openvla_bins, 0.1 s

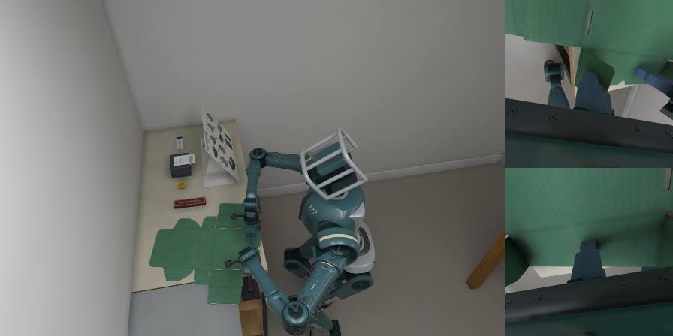R -3 345 1717, 3 87 50, 4 -50 87, 0. L -10 419 1588, 4 40 92, 2 -92 40, 0. Base. Camera 1464, -4 -71 -70

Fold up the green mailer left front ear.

128 128 128 128 128 128 0 129 129 141 128 128 128 0 128 128 128
